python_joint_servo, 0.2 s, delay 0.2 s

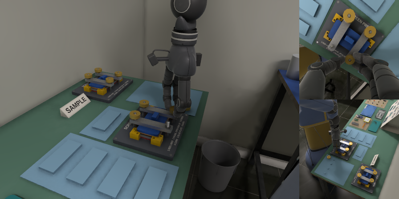R joints 128 9 -120 134 -49 12 -131, 476 42 871, 0 0 -100, 94 -34 -1, 20, tips 0 -22 176, 15 20 178, -15 20 178. Torso joints 563. Camera 114 341 1157, 75 -44 -50, -49 -87 4
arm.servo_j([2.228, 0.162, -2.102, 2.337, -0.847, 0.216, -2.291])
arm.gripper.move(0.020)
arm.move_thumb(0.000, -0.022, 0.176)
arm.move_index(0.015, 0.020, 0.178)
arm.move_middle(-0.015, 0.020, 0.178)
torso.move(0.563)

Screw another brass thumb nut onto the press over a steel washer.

arm.servo_j([2.200, 0.174, -2.073, 2.331, -0.887, 0.215, -1.501])
arm.gripper.move(0.004)
arm.move_thumb(0.000, -0.012, 0.172)
arm.move_index(0.015, 0.012, 0.175)
arm.move_middle(-0.015, 0.012, 0.175)
